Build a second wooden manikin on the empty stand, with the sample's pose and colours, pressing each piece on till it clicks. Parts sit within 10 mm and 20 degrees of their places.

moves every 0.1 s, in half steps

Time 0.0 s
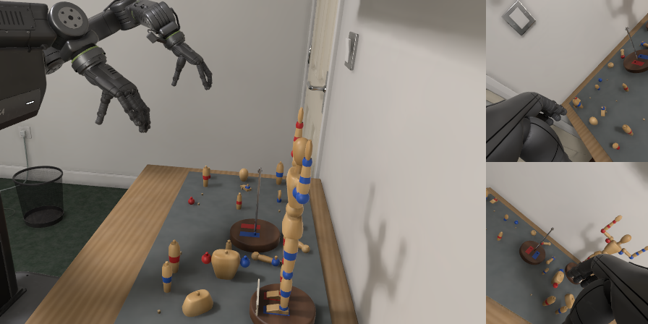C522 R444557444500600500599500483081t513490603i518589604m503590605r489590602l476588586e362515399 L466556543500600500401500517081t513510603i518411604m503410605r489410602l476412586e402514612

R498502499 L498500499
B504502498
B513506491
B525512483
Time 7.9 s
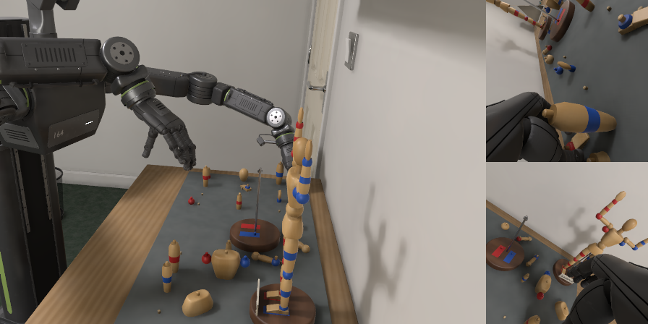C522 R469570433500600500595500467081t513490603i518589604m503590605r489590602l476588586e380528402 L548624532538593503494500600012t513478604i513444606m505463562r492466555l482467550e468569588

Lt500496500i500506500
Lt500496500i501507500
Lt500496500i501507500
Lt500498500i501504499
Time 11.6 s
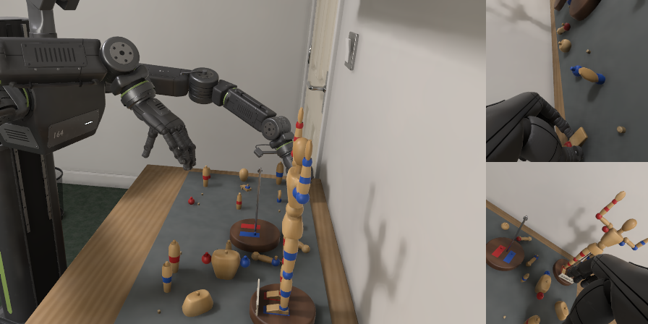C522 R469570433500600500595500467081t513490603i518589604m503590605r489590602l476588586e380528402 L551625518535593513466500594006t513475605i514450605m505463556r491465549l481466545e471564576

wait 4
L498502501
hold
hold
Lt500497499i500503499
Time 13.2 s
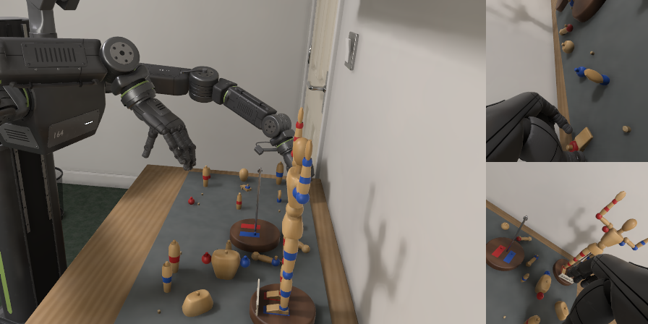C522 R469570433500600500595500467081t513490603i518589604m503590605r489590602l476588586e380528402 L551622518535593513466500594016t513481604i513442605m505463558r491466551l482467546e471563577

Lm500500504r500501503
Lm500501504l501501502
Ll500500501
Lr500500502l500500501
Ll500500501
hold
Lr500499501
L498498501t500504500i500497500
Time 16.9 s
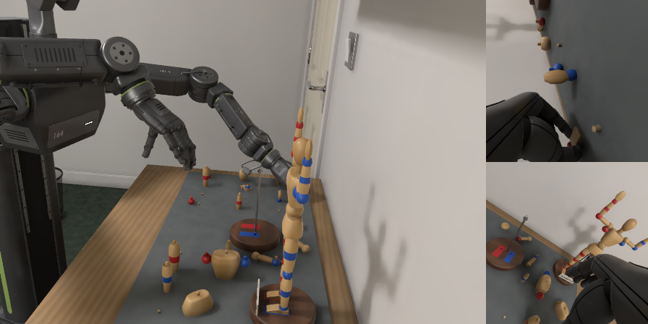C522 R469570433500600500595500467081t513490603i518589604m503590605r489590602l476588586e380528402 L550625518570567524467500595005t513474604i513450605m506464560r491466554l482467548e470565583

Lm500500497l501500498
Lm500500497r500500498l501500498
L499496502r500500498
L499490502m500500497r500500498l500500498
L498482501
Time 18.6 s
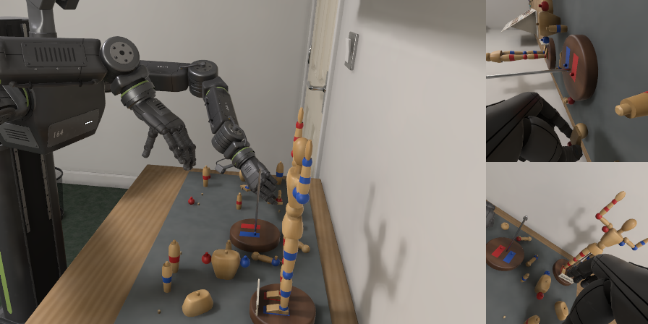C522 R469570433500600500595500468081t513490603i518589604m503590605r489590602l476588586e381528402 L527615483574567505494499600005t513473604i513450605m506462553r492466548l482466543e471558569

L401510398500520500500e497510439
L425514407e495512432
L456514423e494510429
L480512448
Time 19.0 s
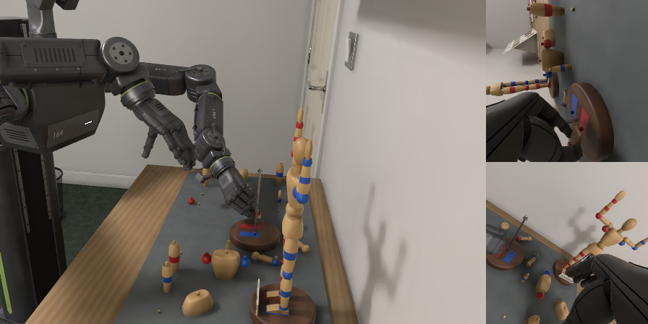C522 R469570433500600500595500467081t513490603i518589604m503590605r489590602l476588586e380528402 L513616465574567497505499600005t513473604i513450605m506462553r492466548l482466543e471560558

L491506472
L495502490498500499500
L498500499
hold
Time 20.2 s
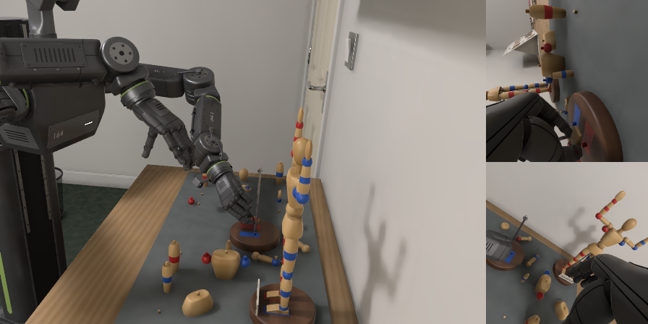C522 R469570433500600500595500467081t513490603i518589604m503590605r489590602l476588586e380528402 L512617462574567497505500600005t513473604i513450605m506462553r492466548l482466543e470560555

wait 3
L501502504499502498500
L501504504497504497500
L501508504
L501510504497502497500
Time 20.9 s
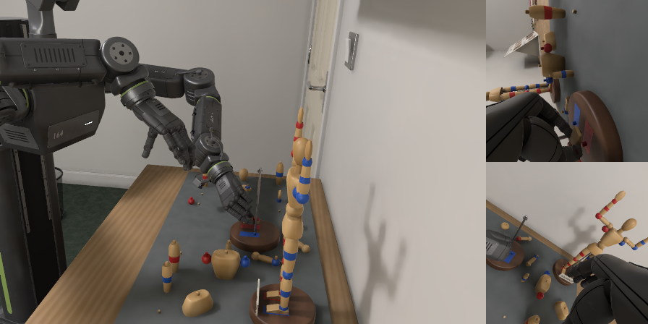C522 R469570433500600500595500467081t513490603i518589604m503590605r489590602l476588586e380528402 L512617462575566495506500600005t513473604i513450605m506462553r492466548l482466543e470561556

L499510504
L499512502
L498512501
L498514501
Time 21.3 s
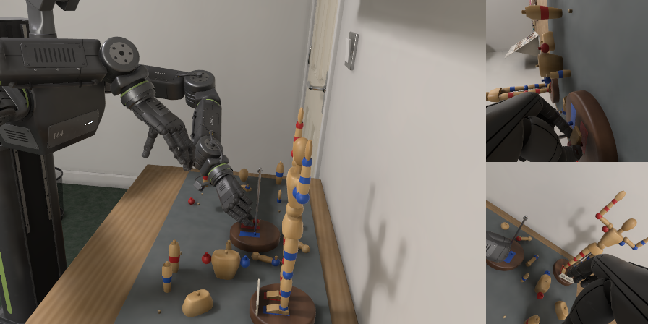C522 R469570433500600500595500467081t513490603i518589604m503590605r489590602l476588586e380528402 L512619462576565494506501600005t513473604i513450605m506462553r492466548l482466543e470563556

hold
L499510502
hold
hold
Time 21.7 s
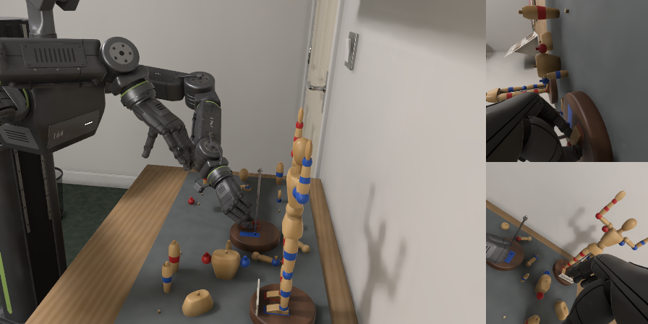C522 R469570433500600500595500467081t513490603i518589604m503590605r489590602l476588586e380528402 L512620462576565494506501600005t513473604i513450605m506462553r492466548l482466543e470564556

L499500502t502492498i501508498r500499499l500499500
Lt501497499i501503499r500499500
L499498504t500501500i500499500r500501500l500501500
Lt500501500r500501500l500501500
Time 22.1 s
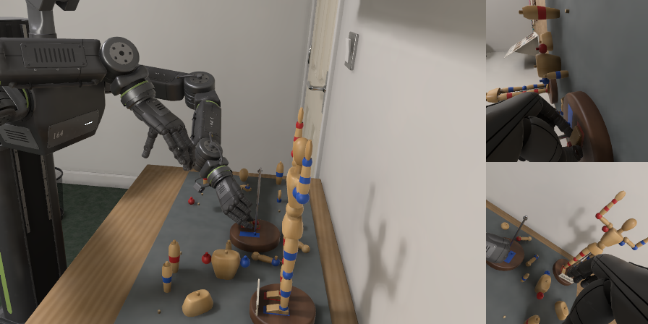C522 R469570433500600500595500467081t513490603i518589604m503590605r489590602l476588586e380528402 L512620462576565494506501600007t513474604i513448605m506462553r492466548l482466543e470564556

L499498504t500502500i500498500
L499494502t500502500i500498500
L499478502t500504500i500497500
L497462503t500503500i500496500m500501502r500500501l501500501
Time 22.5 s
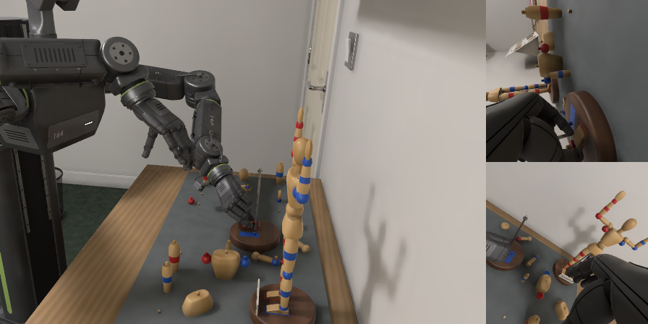C522 R469570433500600500595500467081t513490603i518589604m503590605r489590602l476588586e380528402 L512618462576565494506501600011t513477604i513445605m506462553r492466548l482467543e470563556

L483462508501494504500m500500505r500501503l501500502
L468474511500488513500m500501506r500500506l501501505
L459486513500480521500m500500505
L458492515500474529500i499500500m499500504r500500503
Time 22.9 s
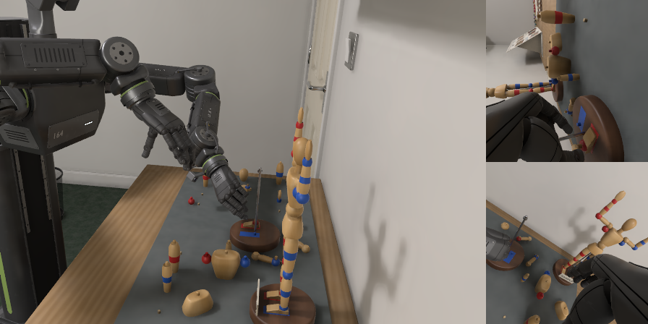C522 R469570433500600500595500467081t513490603i518589604m503590605r489590602l476588586e380528402 L508614464571570499499501600013t513478604i513443605m506463560r492466553l483468548e471559558

L467496513499468533500i499500500r500500502
L478496512496464536500r500500502l500500501e498482487
L488496511495462538500m500500501l500500501
L497496510493462538500l500500501
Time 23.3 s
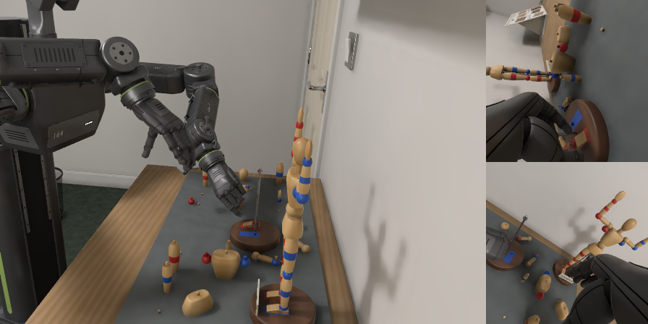C522 R469570433500600500595500467081t513490603i518589604m503590605r489590602l476588586e380528402 L504614465558581509483502598013t513479604i513443605m505463561r492466555l482468549e470557556

L504496507491462537500m500500501l500500501
L510496507489464536500
L514496510487464536500
L518496511484462535500
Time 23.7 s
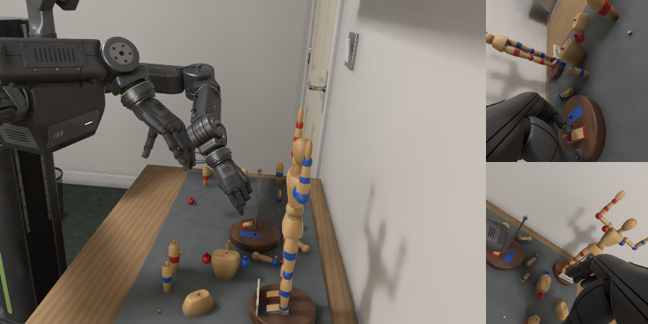C522 R469570433500600500595500467081t513490603i518589604m503590605r489590602l476588586e380528402 L505613467535593514461501592013t513479604i513443605m505464562r492466555l482468550e470557555

L517496513482462534500
L519494514482462534500
L516492517480464532500
L515490521478464531500
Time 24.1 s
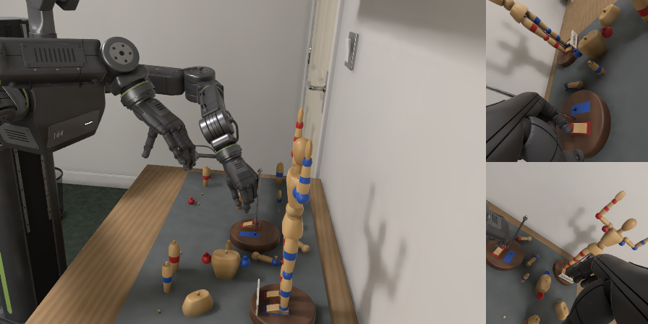C522 R469570433500600500595500467081t513490603i518589604m503590605r489590602l476588586e380528402 L507613468517598511445501583013t513479604i513443605m505463562r492466555l482468550e470559556

L512490522477464529500e504504522
L511490520475462528500e503502524
L512496508473462528500
L516504494474464526500
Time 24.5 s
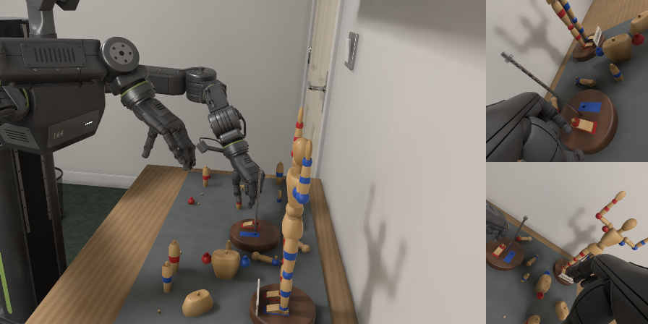C522 R469570433500600500595500467081t513490603i518589604m503590605r489590602l476588586e380528402 L509611470498600497427500568013t513479604i513443605m505463562r492466555l482468550e471560560

L521514477477468522500
L522520467480476517500
L515518471486484511500
hold
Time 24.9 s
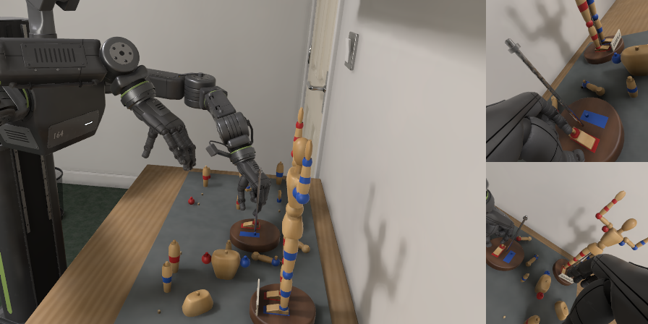C522 R469570433500600500595500467081t513490603i518589604m503590605r489590602l476588586e380528402 L512613465490599487419499559013t513479604i513443605m505463562r492466555l482468550e470564556

hold
hold
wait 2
L501506502
L502512501
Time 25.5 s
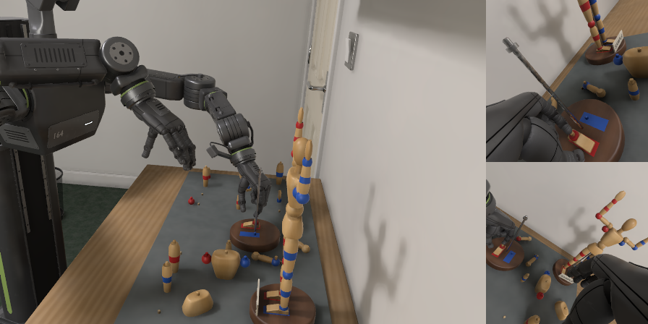C522 R469570433500600500595500467081t513490603i518589604m503590605r489590602l476588586e380528402 L512614465490598486418500558013t513479604i513443605m505463562r492466555l482468550e470565555

L504518501
L501520502
L501522502
L501526504i500499500
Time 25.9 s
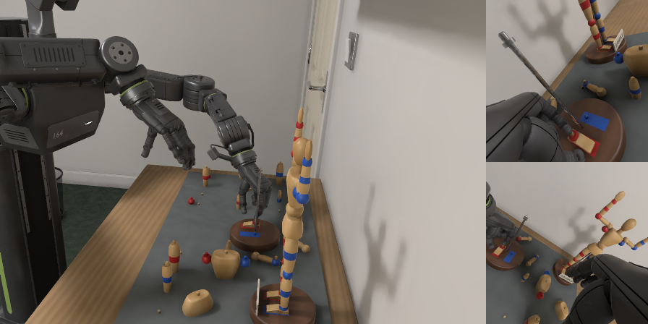C522 R469570433500600500595500467081t513490603i518589604m503590605r489590602l476588586e380528402 L513615465490598485418501558012t513479604i513444605m505463562r492466555l482468550e470566555

hold
L499524504i500497501
hold
Li499496502
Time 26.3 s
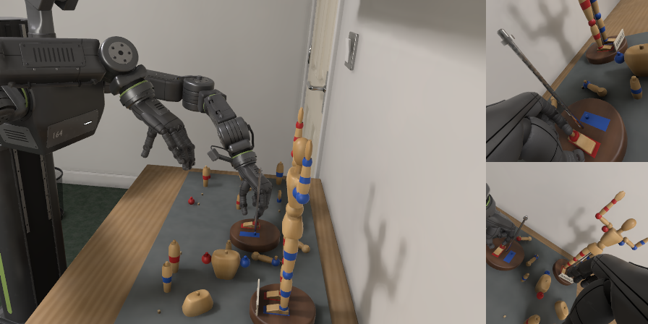C522 R468570433500600500595500467081t513490603i518589604m503590605r489590602l476588586e381528402 L513616464491598485418502558012t513479604i514445604m505463562r492466555l482468550e470566555

Li499495502
Li498495502
hold
Li498494502
L499522504
L497510503i498493502
L497498503
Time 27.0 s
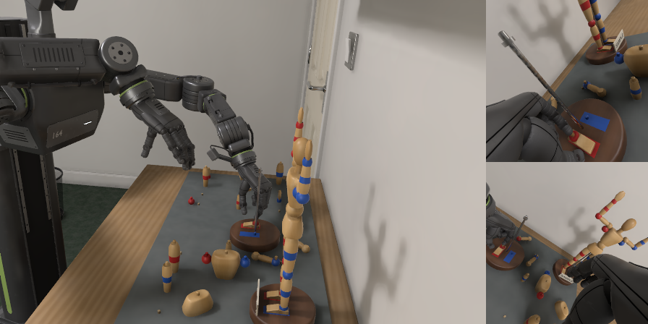C522 R468570433500600500595500467081t513490603i518589604m503590605r489590602l476588586e381528402 L513615464491598485419502558012t513479604i513444605m505463562r492466555l482468550e470566555

L497490503i498492501
L498484506
L498478520502508499500i500496500
L497476539506518495500i501503499
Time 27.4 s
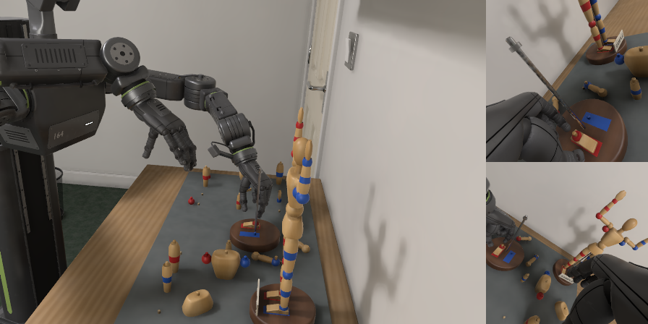C522 R469570433500600500595500468081t513490603i518589604m503590605r489590602l476588586e381528402 L513614465490599486419500558016t513479604i511437606m505463562r492466555l482468550e470565556

L500480556509528492500i501505499e506482550
L501486567511536491500e507484556
L501492567512542489500e505488556
L499498562512544487500e504492549
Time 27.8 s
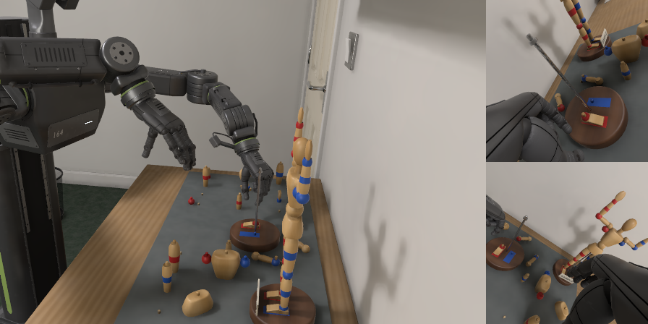C522 R469570433500600500595500468081t513490603i518589604m503590605r489590602l476588586e380528402 L513611476494600494432500574014t513479604i513442605m505463562r492466555l482468550e471563564

L498500556512546487500
L496504549513546485500
L497506545511546484500
L496510543509546484500
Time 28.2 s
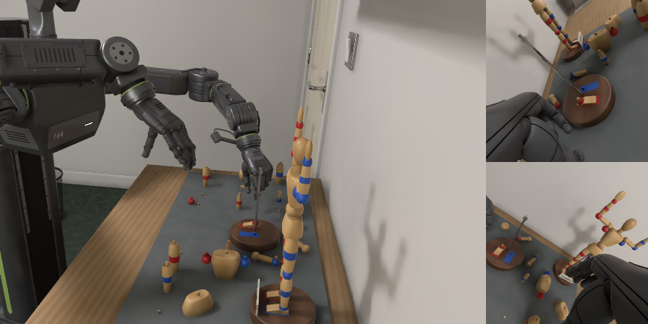C522 R469570433500600500595500467081t513490603i518589604m503590605r489590602l476588586e380528402 L513611483502600501453500588014t513479604i513442605m505463562r492466555l482468550e471562571

L496512543509546484500
L496512541507548483500
L497512539506548481500
L497512539506548481500
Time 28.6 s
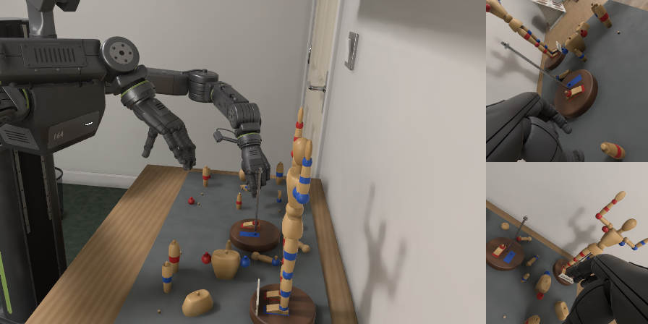C522 R469570433500600500595500467081t513490603i518589604m503590605r489590602l476588586e380528402 L514613490512599503477500597014t513479604i513442605m505463562r492466555l482468550e471564577

L497512539504546480500
L497510539501546482500
L496512541501546482500e492512533
L498510541499546481500e493510531
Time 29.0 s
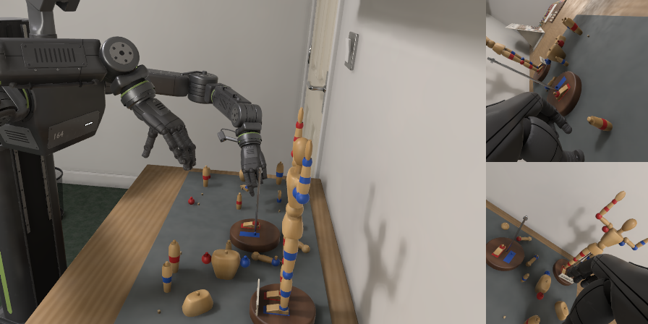C522 R469570433500600500595500468081t513490603i518589604m503590605r489590602l476588586e380528402 L514614495521598500499500600014t513479604i513442605m505463562r492466555l482468550e470567583

L498510543499546481500e490512535
L500510544497546482500e490514533
L499508546495548482500
L501508548495548482500
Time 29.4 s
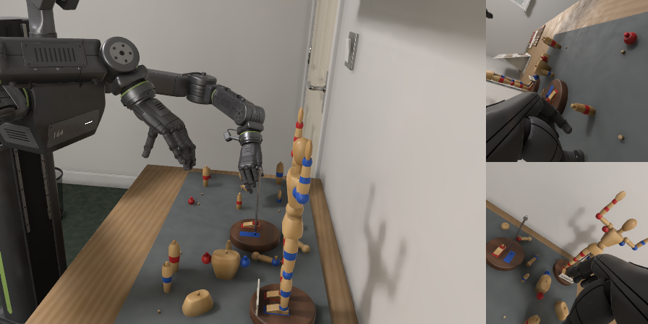C522 R469570433500600500595500468081t513490603i518589604m503590605r489590602l476588586e380528402 L514615502531595491527500596014t513479604i513442605m505463562r492466555l482468550e468569588

L501506548493546481500
L501508548493546481500
L500508550492546483500
L500508550490548483500
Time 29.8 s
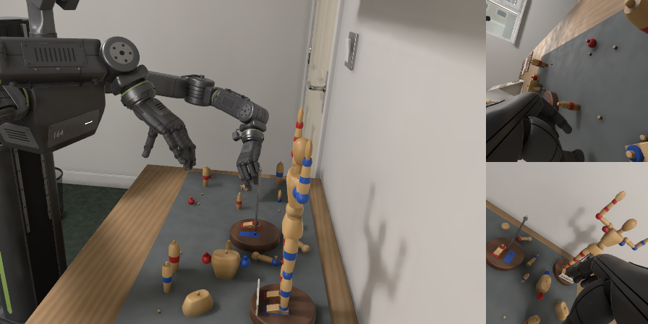C522 R469570433500600500595500468081t513490603i518589604m503590605r489590602l476588586e380528402 L514616509537591479550500586014t513479604i513442605m505463562r492466555l482468550e466573594

L498510551490548485500
L498510551488546484500
L493514552487546486500
L490516549487544488500
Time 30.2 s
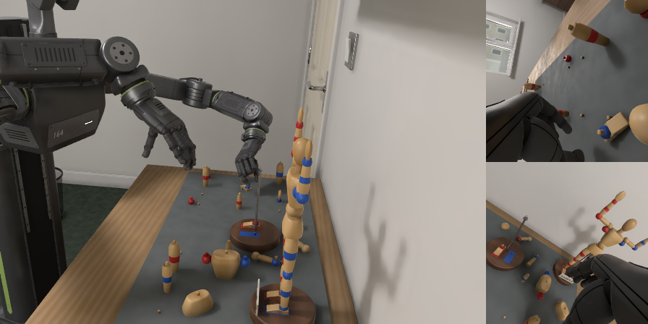C522 R469570433500600500595500468081t513490603i518589604m503590605r489590602l476588586e380528402 L514617517537586464571500571014t513479604i513442605m505463562r492466555l482468550e464576598

L485518544489540488500
L484520535490534491500
L485516523493522494500e495502509
hold
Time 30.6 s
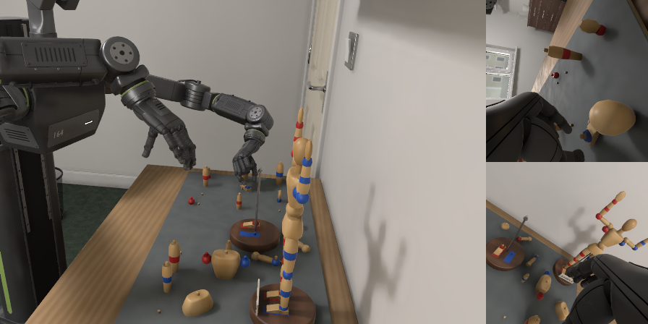C522 R469570433500600500595500467081t513490603i518589604m503590605r489590602l476588586e381528402 L512620522533582453582500558014t513479604i513442605m505463562r492466555l482468550e462579601

hold
hold
L498502501
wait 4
L496502499
hold
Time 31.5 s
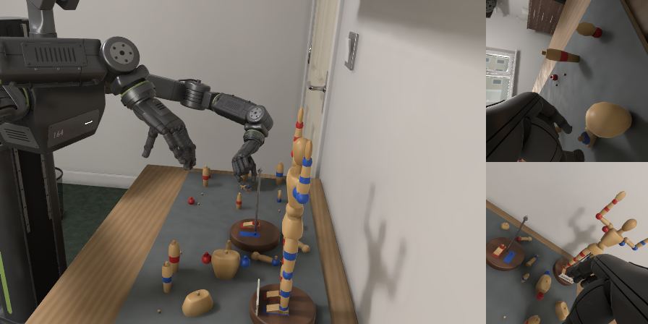C522 R469570433500600500595500467081t513490603i518589604m503590605r489590602l476588586e381528402 L511620522533582453582500557014t513479604i513442605m505463562r492466555l482468550e462578601

hold
hold
L498508499500502500500
L498516501
L498522501
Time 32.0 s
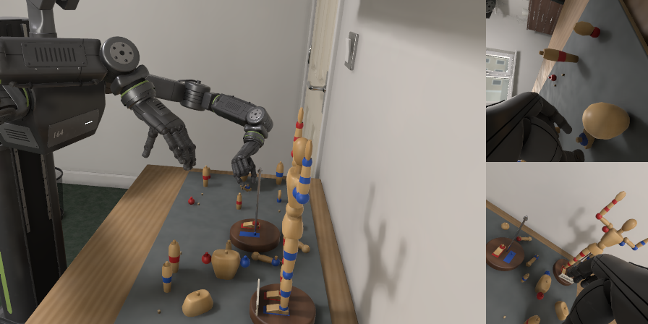C522 R469570433500600500595500467081t513490603i518589604m503590605r489590602l476588586e381528402 L511621522533582453583500557014t513479604i513442605m505463562r492466555l482468550e462579601

L498524501
L498522499
L498520499
hold
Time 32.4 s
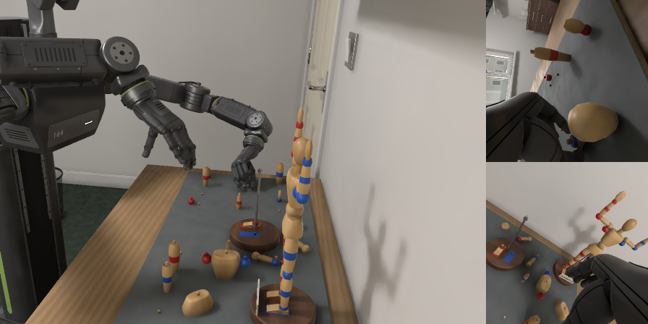C522 R469570433500600500595500467081t513490603i518589604m503590605r489590602l476588586e381528402 L511625522532582452583500556014t513479604i513442605m505463562r492466555l482468550e461580600

hold
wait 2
Lt500497501i500506500
hold
Lt500496500i500506500
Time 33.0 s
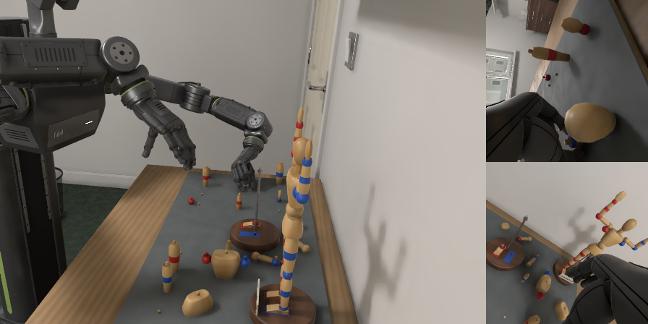C522 R469570433500600500595500467081t513490603i518589604m503590605r489590602l476588586e381528402 L511625522533582452583500556011t512478605i513445606m505463562r492466555l482468550e461580600

Lt500494500i501506500
Lt501494500i501506500
Lt500495500i501507500
Lt501496498i501506498
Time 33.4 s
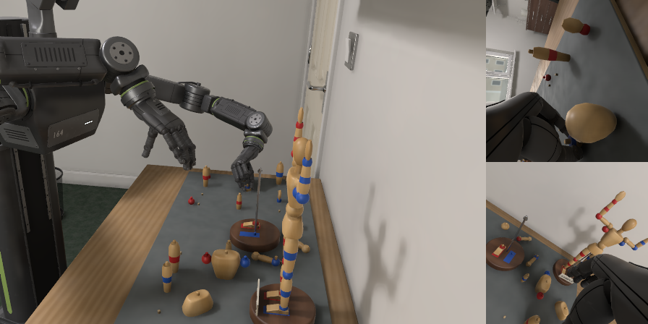C522 R469570433500600500595500467081t513490603i518589604m503590605r489590602l476588586e381528402 L511625522532582452583500556006t513474605i513449606m505463562r492466555l482468550e461580600

Lt501491497i502510496m500500498r500500498l500499499
Lt501487495i502513494m500500497l501500498
Lr500500497
Lt501487496i502513496m500500497l501500498
